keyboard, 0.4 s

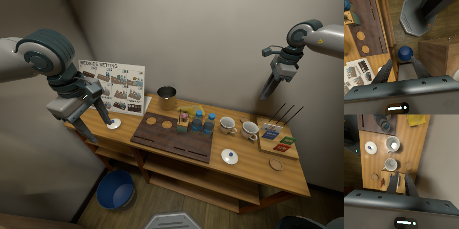R 424 411 489, 0 100 0, 30 0 96, 22. L -242 377 270, 0 100 0, -30 0 -96, 68. Base. Camera 655, 0 74 67, 100 0 0

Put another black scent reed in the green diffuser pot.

R> d89 f8 w9
